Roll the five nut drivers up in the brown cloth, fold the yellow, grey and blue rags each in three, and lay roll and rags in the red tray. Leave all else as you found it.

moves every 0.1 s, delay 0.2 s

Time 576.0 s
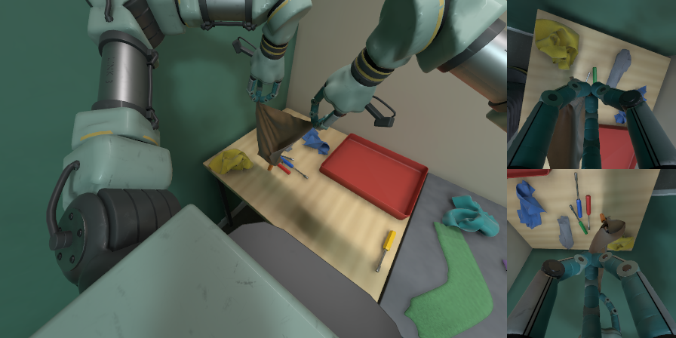C551 R543565341482591536403490477000t500494648i504503647m493504647e598535271 L505566377482592536497463593003t500508648i507495647m491495646e445513348

hold
hold
hold
hold
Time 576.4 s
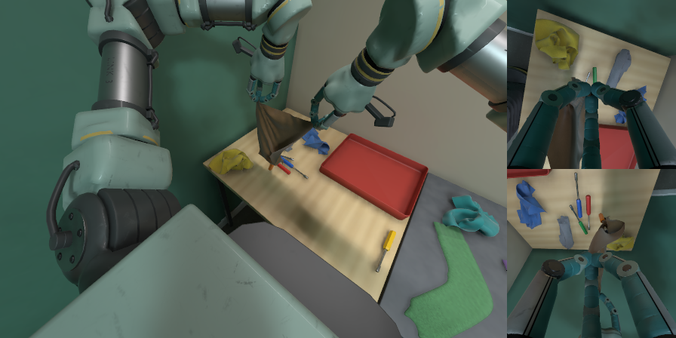C551 R543565341482591536403490477000t500494648i504503647m493504647e598535271 L505566377482592536497463593003t500508648i507495647m491495646e445513348

hold
hold
hold
hold
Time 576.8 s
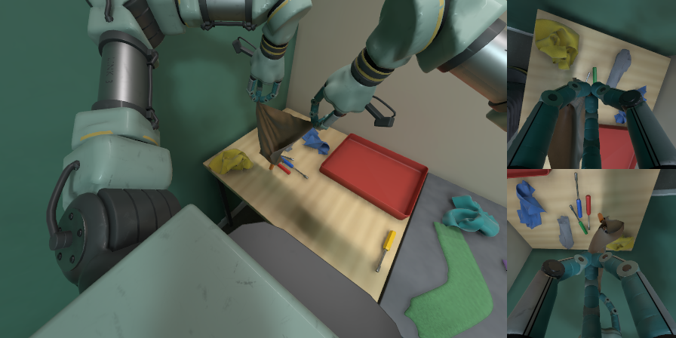C551 R543565341482591536403490477000t500494648i504503647m493504647e598535271 L505566377482592536497463593003t500508648i507495647m491495646e445513348

hold
hold
hold
hold
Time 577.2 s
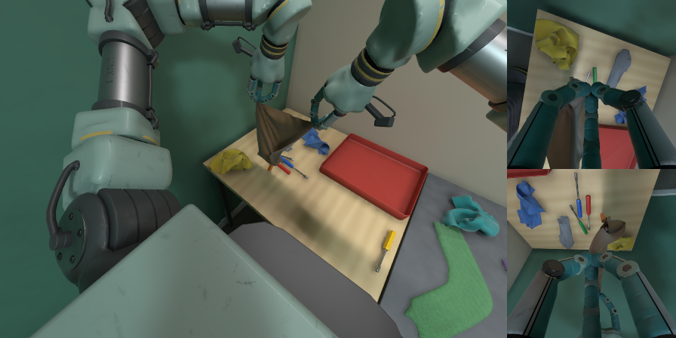C551 R543565341482591536403490477000t500494648i504503647m493504647e598535271 L505566377482592536497463593003t500508648i507495647m491495646e445513348

hold
hold
hold
hold
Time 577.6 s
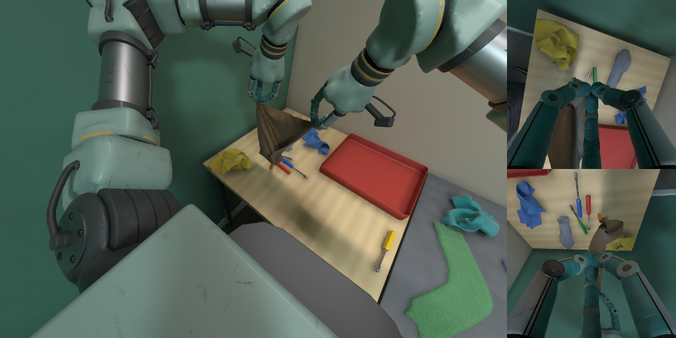C551 R543565341482591536403490477000t500494648i504503647m493504647e598535271 L505566377482592536497463593003t500508648i507495647m491495646e445513348

hold
hold
hold
hold
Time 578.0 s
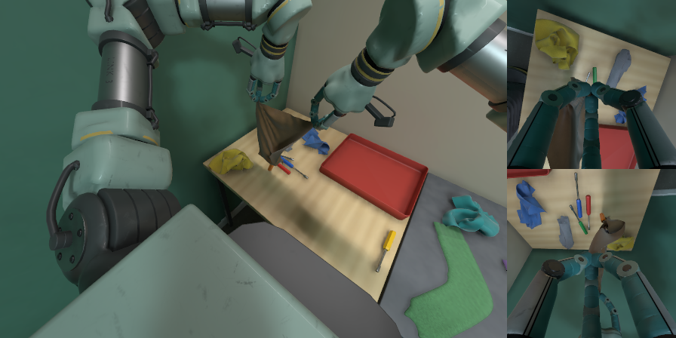C551 R543565341482591536403490477000t500494648i504503647m493504647e598535271 L505566377482592536497463593003t500508648i507495647m491495646e445513348

hold
hold
hold
hold
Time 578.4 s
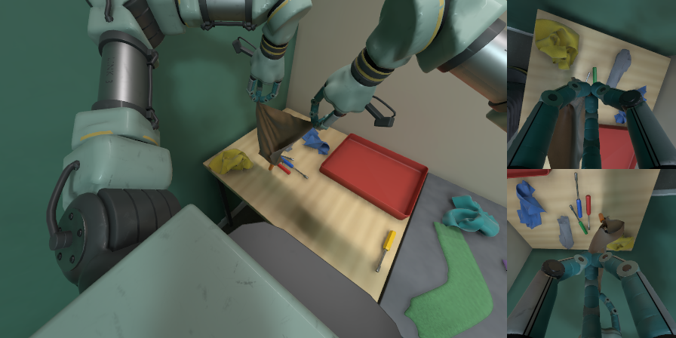C551 R543565341482591536403490477000t500494648i504503647m493504647e598535271 L505566377482592536497463593003t500508648i507495647m491495646e445513348

hold
hold
hold
hold
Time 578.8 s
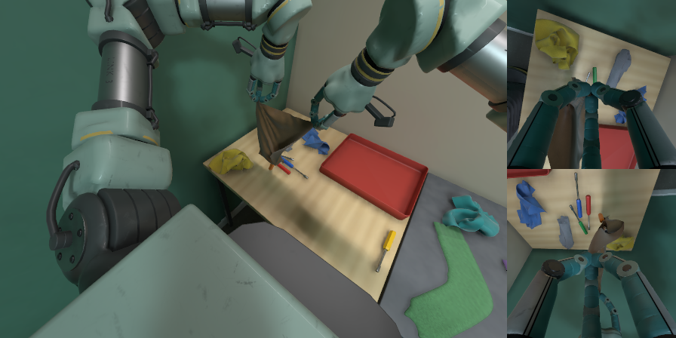C551 R543565341482591536403490477000t500494648i504503647m493504647e598535271 L505566377482592536497463593003t500508648i507495647m491495646e445513348

hold
hold
hold
hold
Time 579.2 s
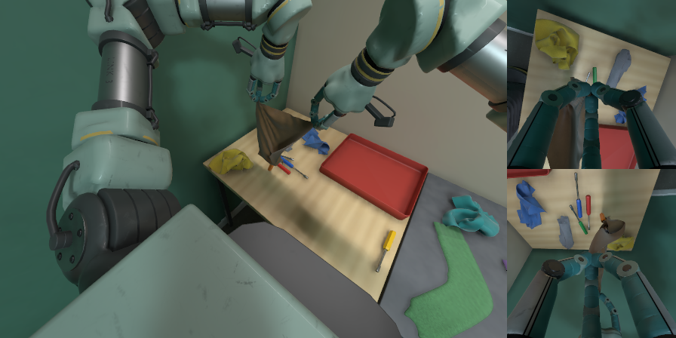C551 R543565341482591536403490477000t500494648i504503647m493504647e598535271 L505566377482592536497463593003t500508648i507495647m491495646e445513348

hold
hold
hold
hold
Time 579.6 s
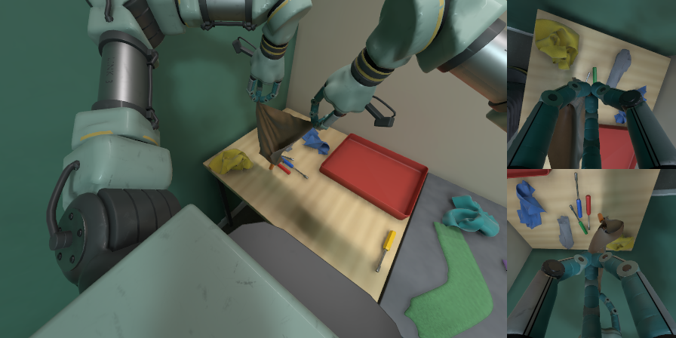C551 R543565341482591536403490477000t500494648i504503647m493504647e598535271 L505566377482592536497463593003t500508648i507495647m491495646e445513348

hold
hold
hold
hold
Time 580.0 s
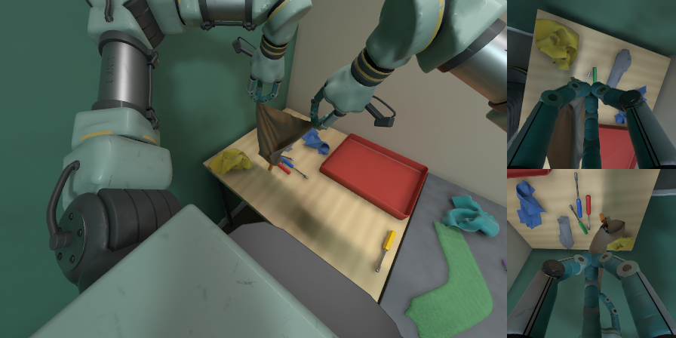C551 R543565341482591536403490477000t500494648i504503647m493504647e598535271 L505566377482592536497463593003t500508648i507495647m491495646e445513348

hold
hold
hold
hold
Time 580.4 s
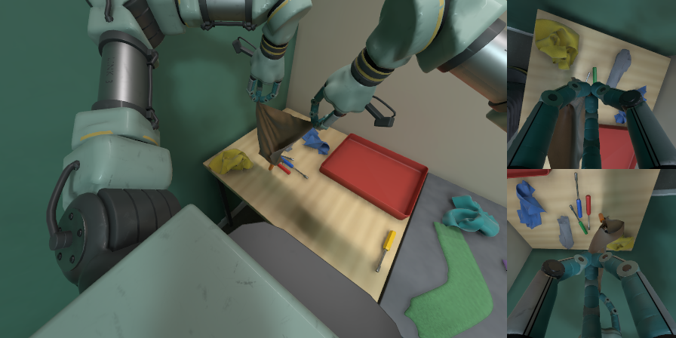C551 R543565341482591536403490477000t500494648i504503647m493504647e598535271 L505566377482592536497463593003t500508648i507495647m491495646e445513348

hold
hold
hold
hold
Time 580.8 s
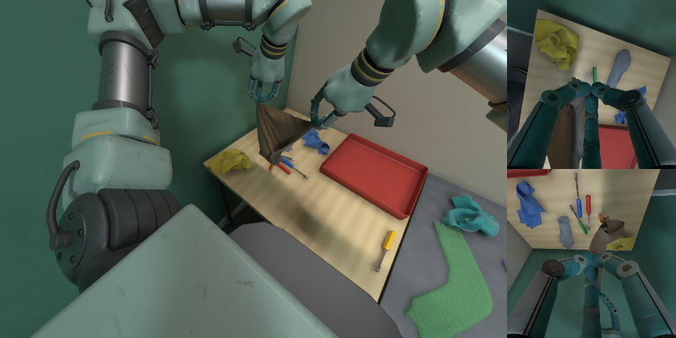C551 R543565341482591536403490477000t500494648i504503647m493504647e598535271 L505566377482592536497463593003t500508648i507495647m491495646e445513348

hold
hold
hold
hold
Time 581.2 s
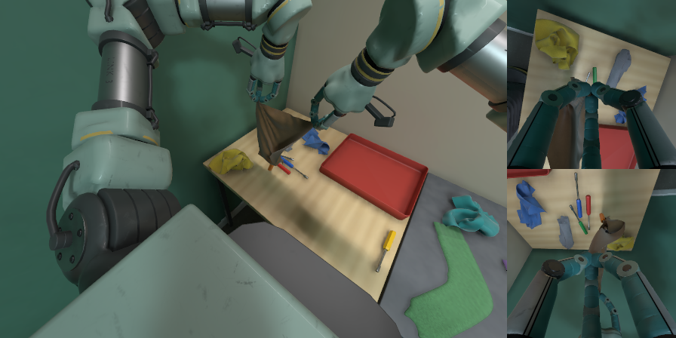C551 R543565341482591536403490477000t500494648i504503647m493504647e598535271 L505566377482592536497463593003t500508648i507495647m491495646e445513348

hold
hold
hold
hold
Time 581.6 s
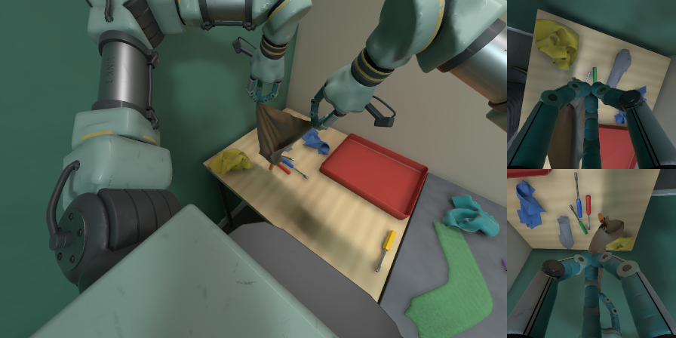C551 R543565341482591536403490477000t500494648i504503647m493504647e598535271 L505566377482592536497463593003t500508648i507495647m491495646e445513348

hold
hold
hold
hold
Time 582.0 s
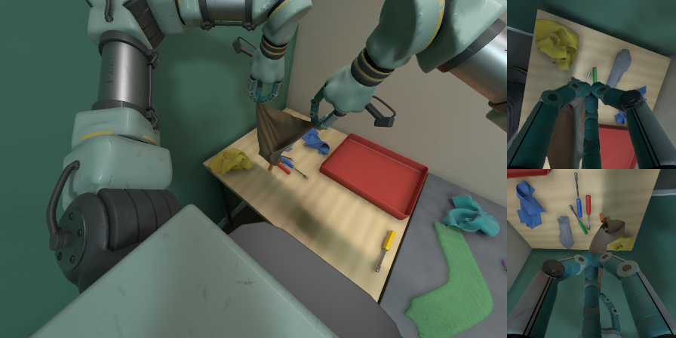C551 R543565341482591536403490477000t500494648i504503647m493504647e598535271 L505566377482592536497463593003t500508648i507495647m491495646e445513348

hold
hold
hold
hold
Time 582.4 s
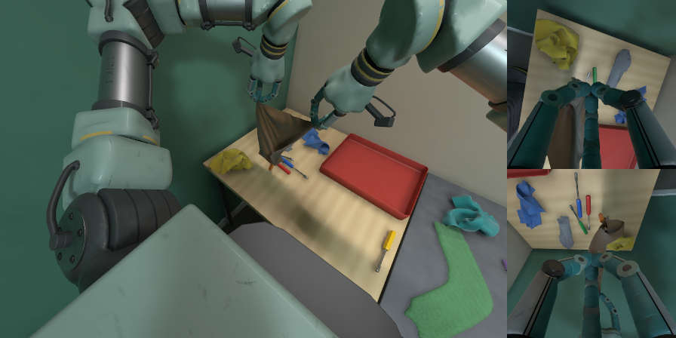C551 R543565341482591536403490477000t500494648i504503647m493504647e598535271 L505566377482592536497463593003t500508648i507495647m491495646e445513348

hold
hold
hold
hold
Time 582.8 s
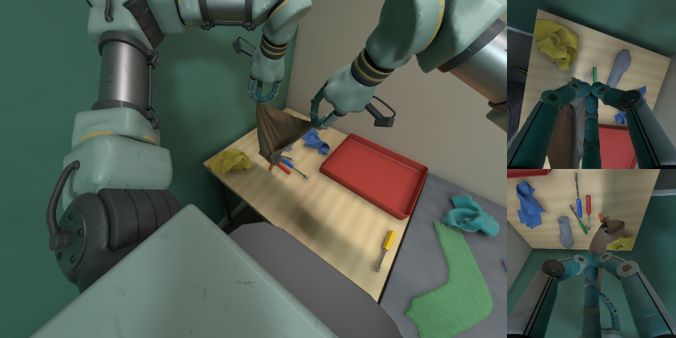C551 R543565341482591536403490477000t500494648i504503647m493504647e598535271 L505566377482592536497463593003t500508648i507495647m491495646e445513348

hold
hold
hold
hold
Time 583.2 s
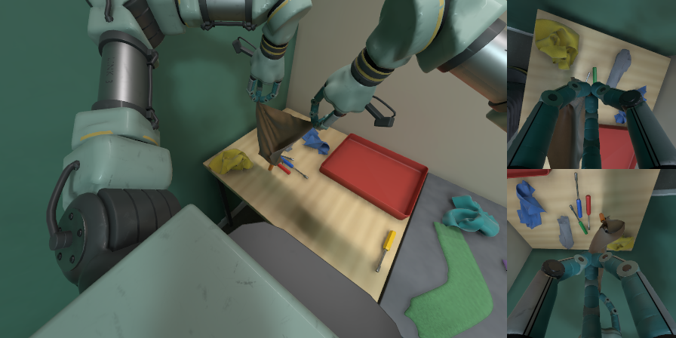C551 R543565341482591536403490477000t500494648i504503647m493504647e598535271 L505566377482592536497463593003t500508648i507495647m491495646e445513348

hold
hold
hold
hold
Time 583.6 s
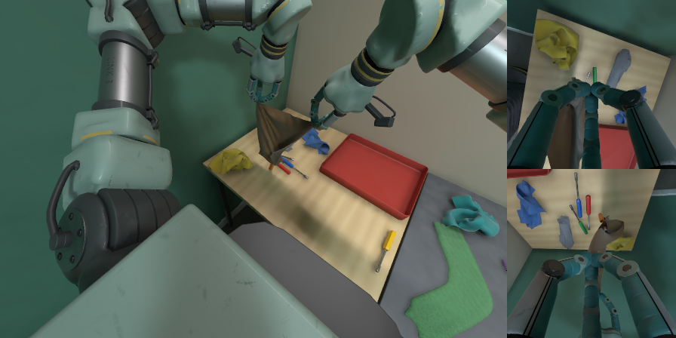C551 R543565341482591536403490477000t500494648i504503647m493504647e598535271 L505566377482592536497463593003t500508648i507495647m491495646e445513348

hold
hold
hold
hold
hold
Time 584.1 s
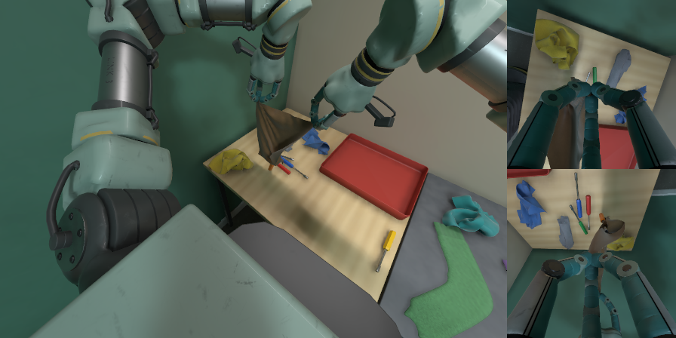C551 R543565341482591536403490477000t500494648i504503647m493504647e598535271 L505566377482592536497463593003t500508648i507495647m491495646e445513348

hold
hold
hold
hold
hold
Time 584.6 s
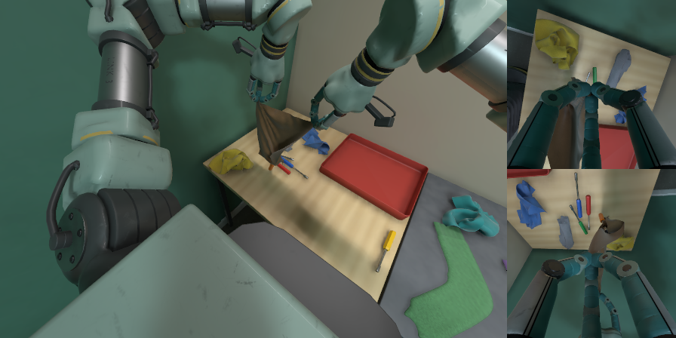C551 R543565341482591536403490477000t500494648i504503647m493504647e598535271 L505566377482592536497463593003t500508648i507495647m491495646e445513348

hold
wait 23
R500497496499500500500 L500497496
R501496494 L500496494
R501494492498501499500 L501494491499500499500
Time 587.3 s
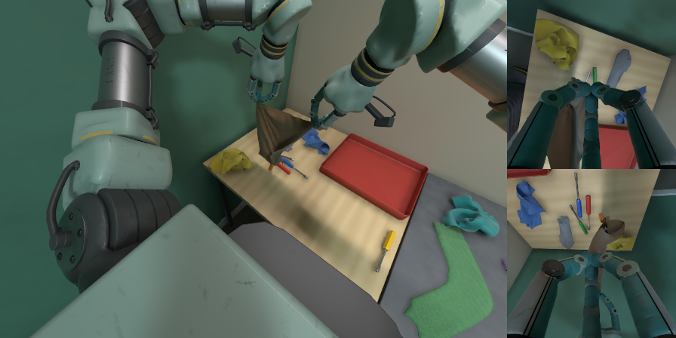C551 R543565341482591536403490477000t500494648i504503647m493504647e598535271 L505566377482592536497463593003t500508648i507495647m491495646e445513348

R502493490498501499500 L501493489498500499500
R502492488497500499500 L502491487497500498500
R503491486497500499500 L503491485497500499500
R505491483496500498500 L505491483497500498500
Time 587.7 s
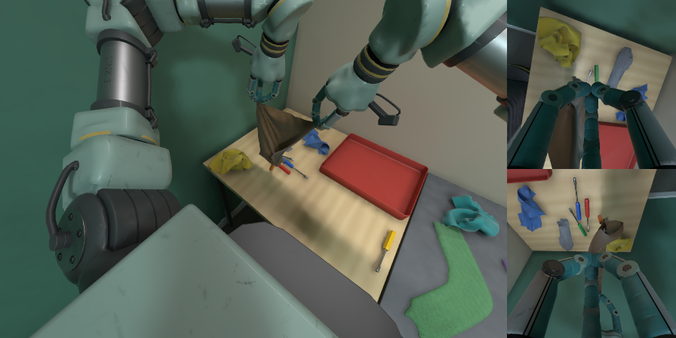C551 R543563339483592534403490478000t500494648i504503647m493504647e598533271 L505565374483592534496465593003t500508648i507495647m491495646e445513347

R507493481496500498500 L507493480496500499500
R509495479496500498500 L509494479496500498500
R511497478497500499500 L511496478
R512497478497500499500 L511498478497500498500
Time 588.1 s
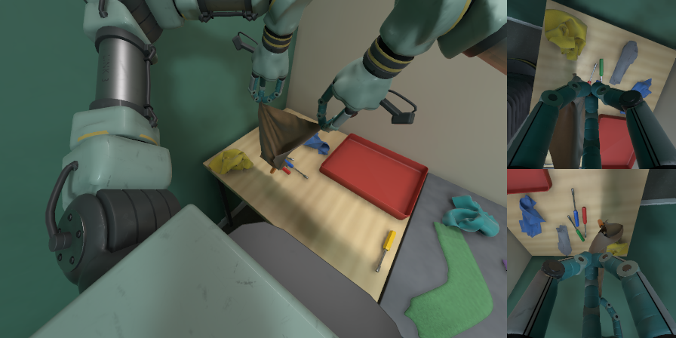C551 R545561333485594530403491478000t500494648i504503647m493504647e600529269 L507562369485594530496469595003t500508648i507495647m491495646e446511347

R512498478497500499500 L512499477497500499500
R512498478496500498500 L512499478497500498500
R512499478 L512498478497500499500
R512499478497500498500 L512498478497500498500
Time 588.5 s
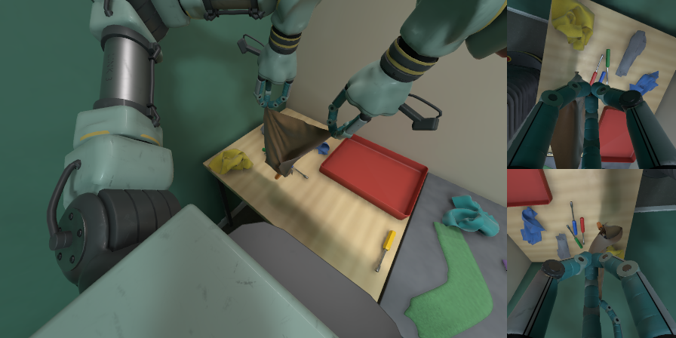C551 R549560326486596526403492479000t500494648i504503647m493504647e604528265 L511562361486595527495472596003t500508648i507495647m491495646e448511347

R512499477497500499500 L512498478497500499500
R512498478497500499500 L512499478497500498500
R512498478497500499500 L512499478497500499500
R512498478497500498500 L512499478497500498500
